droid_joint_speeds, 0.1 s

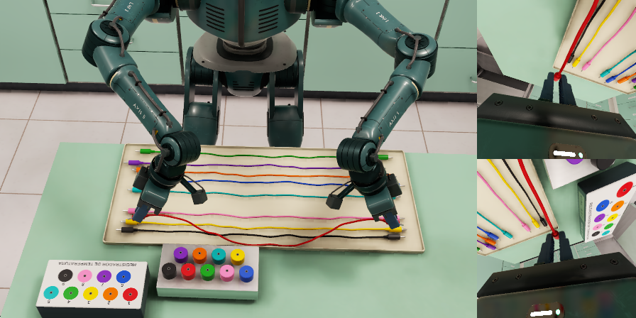R joints 100 12 -115 58 87 -92 -41, 604 -194 114, 9 -47 -88, 99 -6 13, 12. L joints 93 33 -100 66 70 -96 -51, 593 338 111, 5 48 -88, -99 -9 -10, 12. Torso joints 342. Base. Camera 1357 53 1114, -68 -3 -74, -5 100 0

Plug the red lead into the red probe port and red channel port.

[0.18, 0.37, 0.24, 0.12, 0.28, 0.26, 0.00, 1.00, 0.07, 0.03, 0.33, -0.01, 0.32, 0.10, 0.14, 1.00, 0.008, 0.000, 0.000, 0.00]
